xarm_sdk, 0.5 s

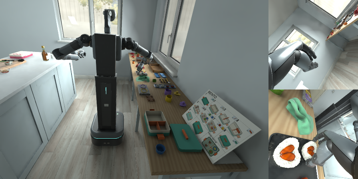R 423 -413 35, 8 20 -98, -86 50 4, 43, tips 16 6 123, 27 87 125, 6 44 69, -13 41 61. L 489 381 205, 67 -1 -74, -67 43 -61, 13, tips 17 -32 124, 25 -62 124, 6 -62 124, -13 -40 66. Base. Camera -1352 -156 669, 88 -10 -46, -7 -99 8
right.set_servo_cartesian([422.5, -412.8, 35.0, 177.8, 12.3, -120.7])
right.set_gripper_position(383)
right.move_thumb(16.4, 5.8, 123.5)
right.move_index(27.2, 87.3, 125.0)
right.move_middle(5.6, 43.9, 69.2)
right.move_ring(-13.3, 41.1, 61.5)
left.set_servo_cartesian([488.6, 381.0, 204.9, -140.5, 16.5, -109.5])
left.set_gripper_position(117)
left.move_thumb(17.2, -32.1, 123.8)
left.move_index(24.8, -61.6, 124.3)
left.move_middle(5.6, -62.0, 124.1)
left.move_ring(-13.1, -39.8, 66.3)
base.move(0.0, 0.0, 0.0)

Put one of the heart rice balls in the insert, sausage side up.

right.set_servo_cartesian([430.5, -412.2, 105.2, 178.1, 12.2, -130.7])
right.set_gripper_position(253)
right.move_thumb(16.8, 9.2, 123.6)
right.move_index(27.3, 84.1, 125.1)
right.move_middle(5.6, 43.9, 69.0)
right.move_ring(-13.2, 41.2, 62.0)
left.set_servo_cartesian([488.2, 381.2, 205.1, -140.5, 16.5, -109.5])
left.set_gripper_position(116)
left.move_thumb(16.4, -32.2, 123.9)
left.move_index(25.3, -61.6, 124.3)
left.move_middle(5.6, -62.0, 124.0)
left.move_ring(-13.3, -40.5, 65.7)
base.move(0.3, 0.0, 0.0)
